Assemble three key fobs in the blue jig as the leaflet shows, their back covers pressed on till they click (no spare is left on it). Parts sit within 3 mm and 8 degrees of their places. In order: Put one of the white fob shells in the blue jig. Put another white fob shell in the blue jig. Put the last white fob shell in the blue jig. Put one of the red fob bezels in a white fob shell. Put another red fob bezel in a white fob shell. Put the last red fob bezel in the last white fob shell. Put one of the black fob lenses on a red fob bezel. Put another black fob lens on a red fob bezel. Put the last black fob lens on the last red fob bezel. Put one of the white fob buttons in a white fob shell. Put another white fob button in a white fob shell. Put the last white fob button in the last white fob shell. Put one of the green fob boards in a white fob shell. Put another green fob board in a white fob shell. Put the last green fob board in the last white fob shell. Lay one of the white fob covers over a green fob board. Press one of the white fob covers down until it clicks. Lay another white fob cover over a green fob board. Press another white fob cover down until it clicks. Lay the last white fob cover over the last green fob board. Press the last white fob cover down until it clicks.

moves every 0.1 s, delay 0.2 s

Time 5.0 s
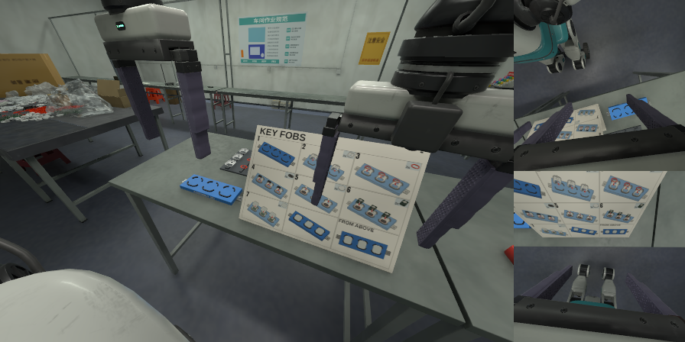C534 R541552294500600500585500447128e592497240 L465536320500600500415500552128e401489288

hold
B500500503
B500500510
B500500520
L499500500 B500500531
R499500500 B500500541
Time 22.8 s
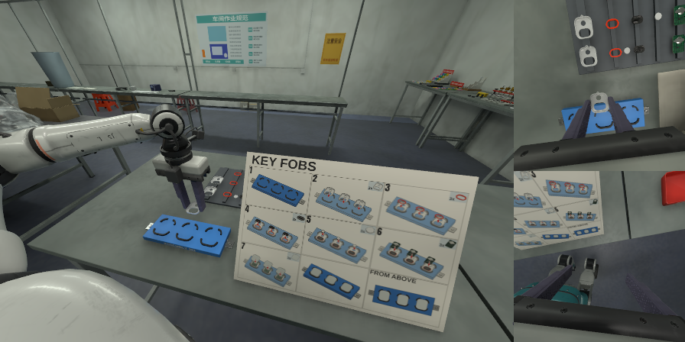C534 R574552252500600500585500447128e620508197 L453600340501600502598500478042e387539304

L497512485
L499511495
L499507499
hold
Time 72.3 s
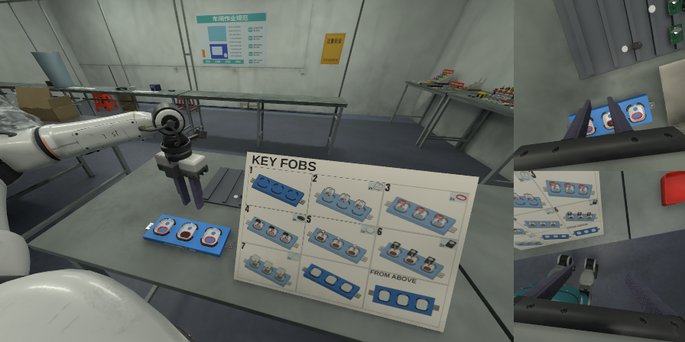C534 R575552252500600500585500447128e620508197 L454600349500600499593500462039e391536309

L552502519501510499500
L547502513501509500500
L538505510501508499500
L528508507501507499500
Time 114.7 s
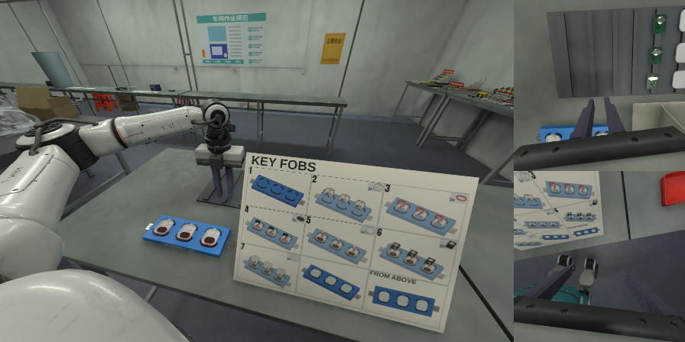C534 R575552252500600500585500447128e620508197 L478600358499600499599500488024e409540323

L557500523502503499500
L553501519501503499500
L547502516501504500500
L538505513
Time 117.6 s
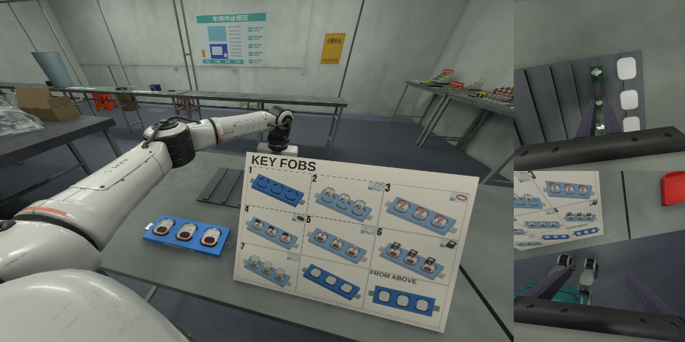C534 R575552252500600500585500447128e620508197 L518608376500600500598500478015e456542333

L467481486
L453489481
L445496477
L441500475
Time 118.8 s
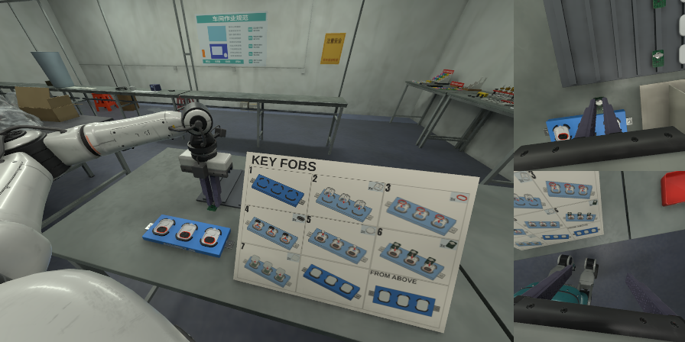C534 R575552252500600500585500447128e620508197 L467600344500600501598500478015e398541315

L506514471
L503515485
L501513495
hold
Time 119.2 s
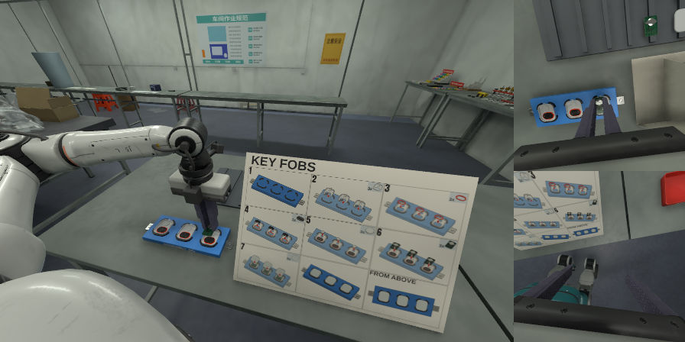C534 R575553252500600500585500447128e620509197 L469603326500600501598500478015e395541313

L500502500
hold
hold
hold
hold
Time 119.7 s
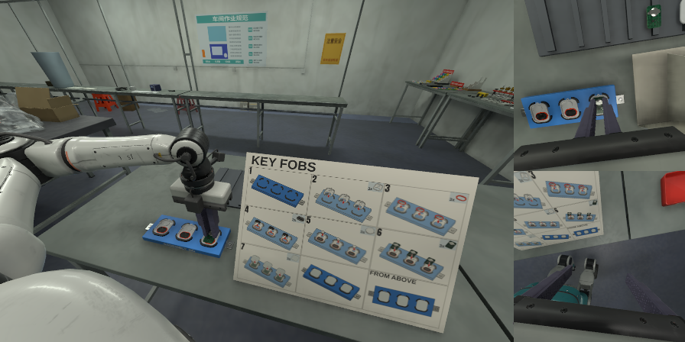C534 R575552252500600500585500447128e620509197 L469607325500600500598500478015e395542313

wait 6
L501501500500499500500
L501502500
hold
L500501500500500500507
L500500500
hold
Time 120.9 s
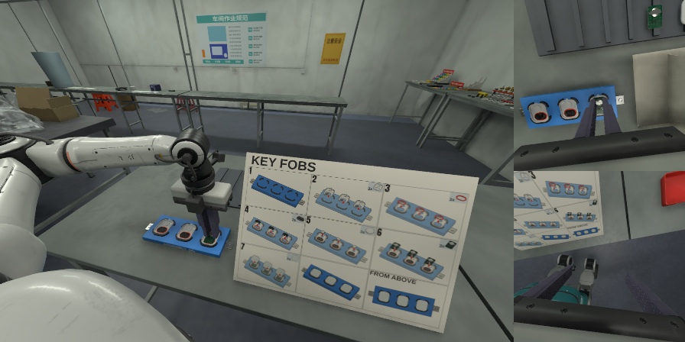C534 R575552252500600500585500447128e620509197 L470607325500600500598500479015e396542314

hold
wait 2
L500499500
L500493500
L499487503
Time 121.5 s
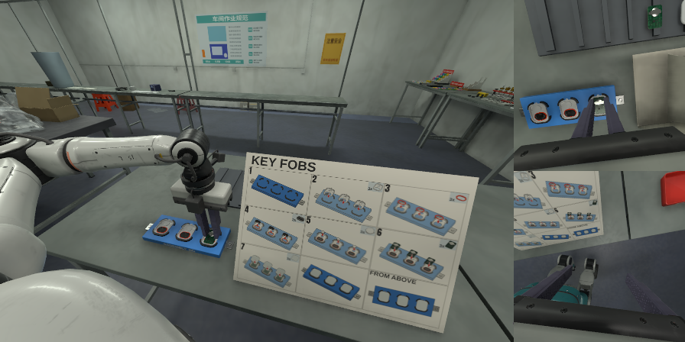C534 R575552252500600500585500447128e620509197 L470607325500600500598500479022e396542314

L498484515500500500503
L496485529
L496491544
L498497553
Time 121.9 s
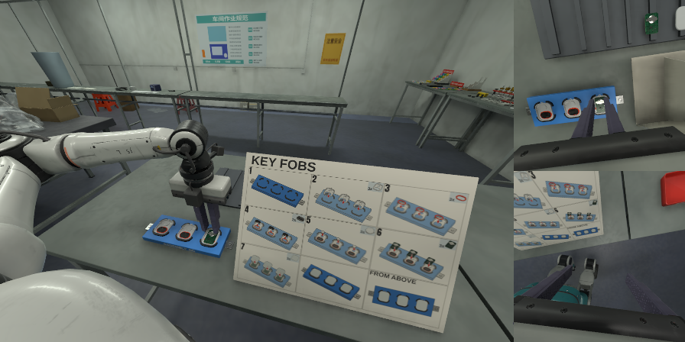C534 R575552252500600500585500447128e620509197 L469602328500600500598500479022e396541314

L508500554e521497516
L520500550e531496522
L537500534e539496524
L552501517
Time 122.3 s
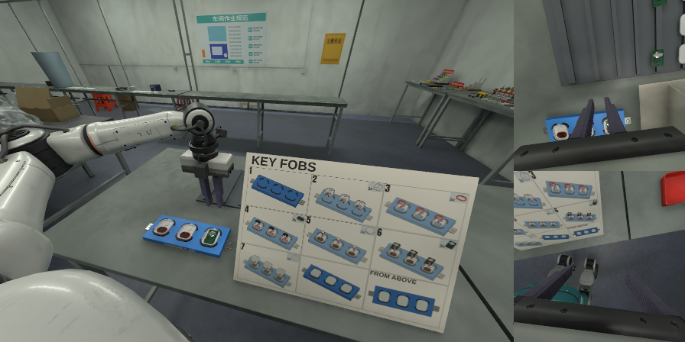C534 R575552252500600500585500447128e620508197 L470600349500600499598500479025e402540319

L558500508502501500500
L557500503
L551501501
L544503501
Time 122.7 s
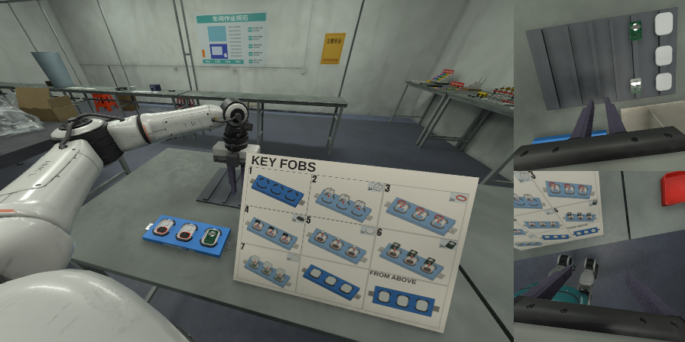C534 R575553252500600500585500447128e620508197 L490600359500600499598500478025e422539329

L535505501
L526508500
L514510500
L505510500
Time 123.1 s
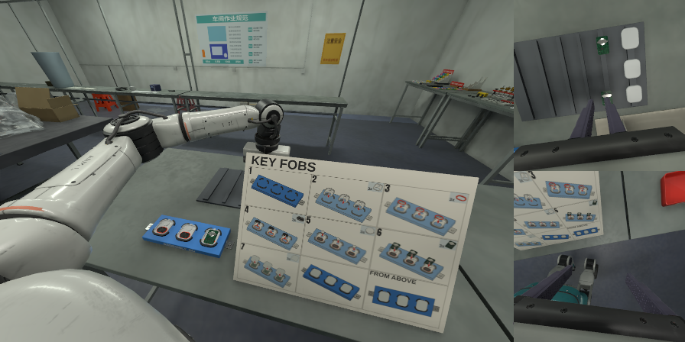C534 R574553252500600500585500447128e620508197 L509601360499600500598501478025e440539333

hold
hold
hold
hold
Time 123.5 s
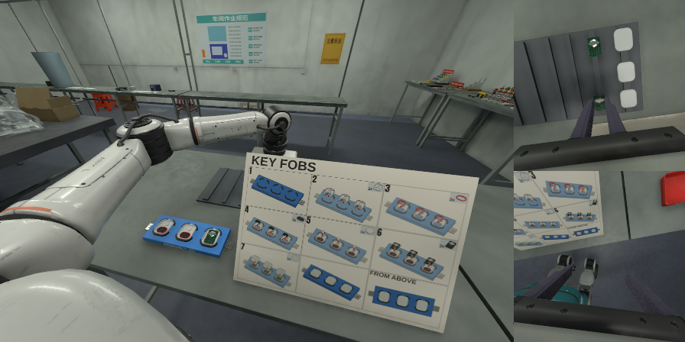C534 R575552252500600500585500447128e620509197 L513604360500600500598500478025e443540334

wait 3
L500505500
L500509500
L500510500
L500508500
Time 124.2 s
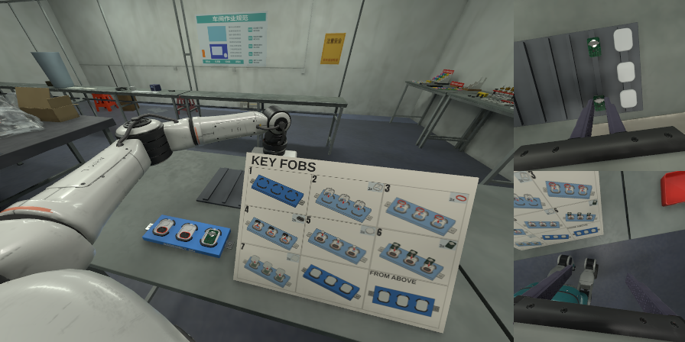C534 R575553252500600500585500447128e620509197 L513605360500600500598500478025e443541334

hold
L500501500500500500489
L500500500
hold
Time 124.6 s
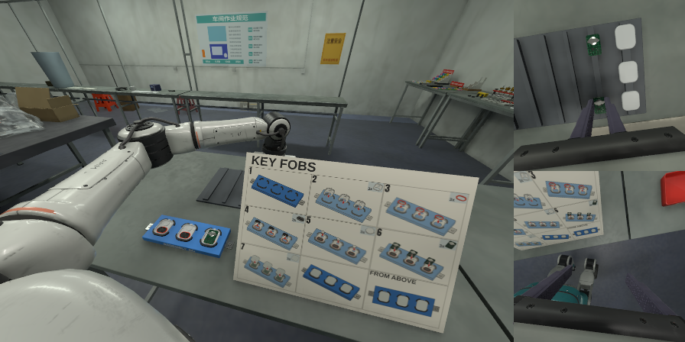C534 R575553252500600500585500447128e620509197 L513608360500600500598500478025e443542334

hold
hold
L500500500500500500497
hold
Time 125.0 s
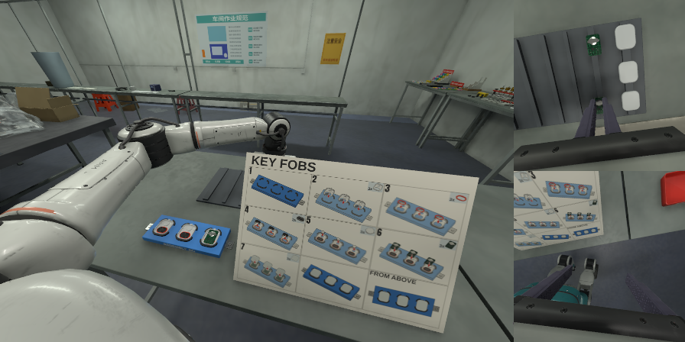C534 R575553252500600500585500447128e620509197 L513608360500600500598500478015e443542334

L500500500500500500496
L500499500500500500509
L500493500
L497485500
L485481499
L470481499
L455488499
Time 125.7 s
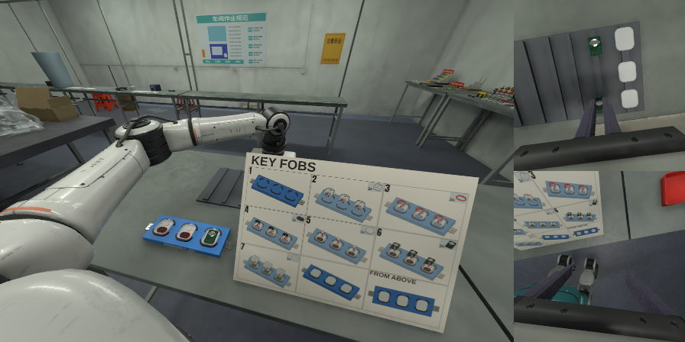C534 R574553252500600500585500447128e620509197 L512604360500600500598500478015e442541333

L444496499e449498488
L440499498499500500500e449497484
L440500495
L443500487
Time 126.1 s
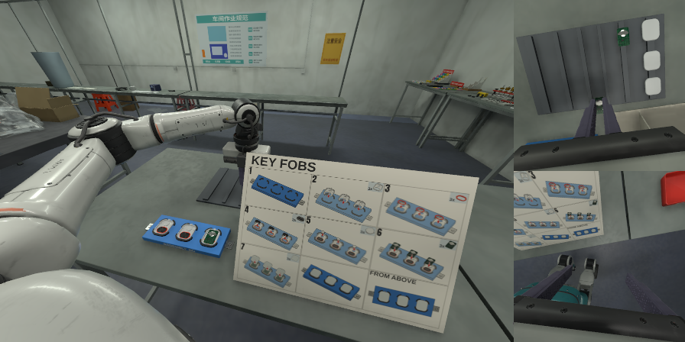C534 R575552252500600500585500447128e620508197 L491600359501600501598500478015e425539330

L448500476
L456500464
L463501456
L470502455
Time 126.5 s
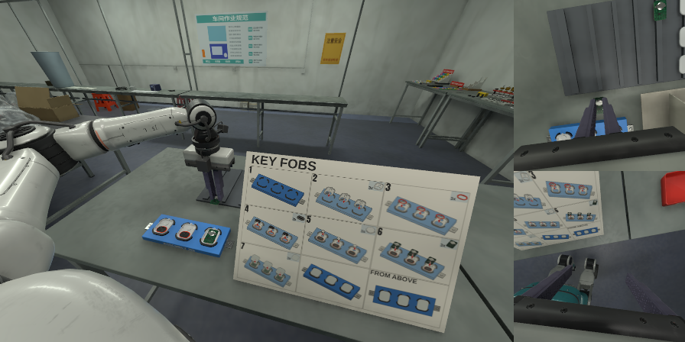C534 R575552252500600500585500447128e620508197 L466599351501600501598499478015e402539319

L475503460
L482508470
L488514480
L494515490
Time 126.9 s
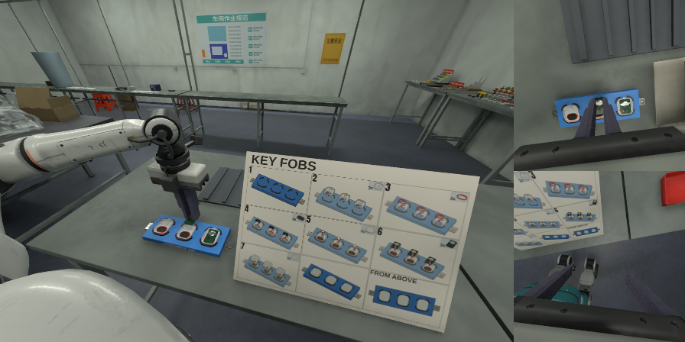C534 R575552252500600500585500447128e620508197 L454600333500600501598500478015e386541304

L498512497
L500506500
hold
hold
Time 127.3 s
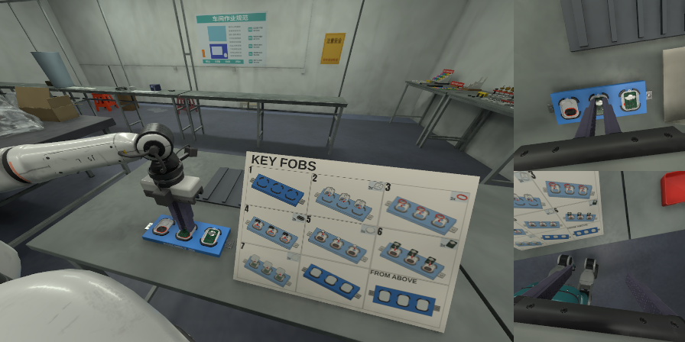C534 R575552252500600500585500447128e620508197 L451606329500600500598500478015e383542298

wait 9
L500501500
L500502501
hold
L500501500500500500510
L500500500500500500507
